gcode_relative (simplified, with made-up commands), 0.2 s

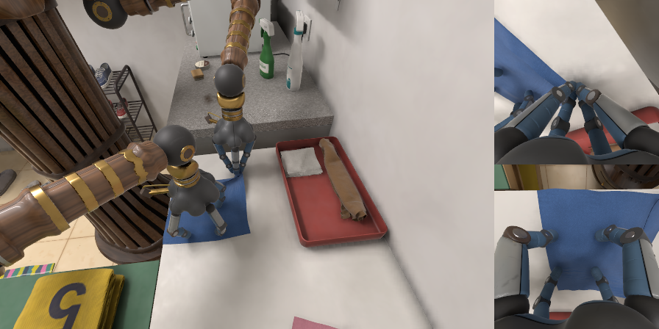R 575 -185 839, 0 0 -100, 35 94 0, 100, tips 0 -60 178, 60 0 179, 0 60 179, -60 0 179. L 602 14 854, 5 -19 -98, -42 89 -20, 0, tips 0 8 182, 11 0 183, 2 -9 183, -12 1 184. Base. Camera 834 -444 1419, -26 62 -74, 94 33 -5

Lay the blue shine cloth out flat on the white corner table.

T1 G91 G1 X0.0 Y-0.3 Z-0.1 A0.0 B0.0 C0.0 S102.2
T2 G91 G1 X6.8 Y-1.0 Z-2.0 A2.8 B0.8 C0.0 S0.0
